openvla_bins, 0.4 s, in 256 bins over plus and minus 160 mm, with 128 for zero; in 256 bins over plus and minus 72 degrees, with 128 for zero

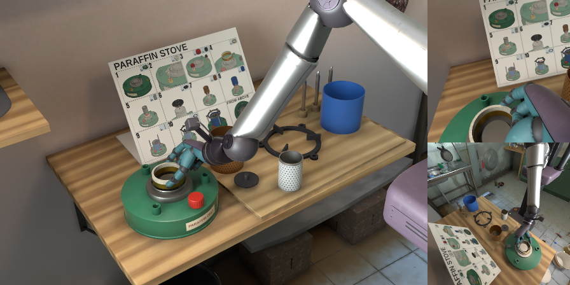R -106 72 1265, -67 67 33, -12 -53 84, 49, tips 15 4 125, 15 91 126, 6 45 63, -10 43 56, -22 42 51. Base. Camera 868, -4 -83 -56

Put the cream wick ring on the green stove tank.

128 134 132 128 128 128 89 128 128 128 128 128 128 128 128 128 128 128 128 128 128 128 128 128 128
